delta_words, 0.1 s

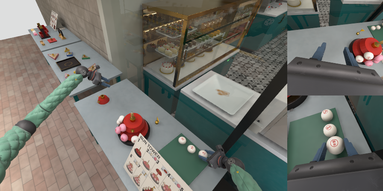R 388 941 416, -42 67 61, 82 0 57, 54. L -289 709 888, 75 64 17, 23 0 -97, 56. Base. Camera 998, -1 69 72, 100 1 0

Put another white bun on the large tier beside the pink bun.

R left 10 up 18 away 1 ccw 4 tipright 2 close 10 L right 0 B500500500
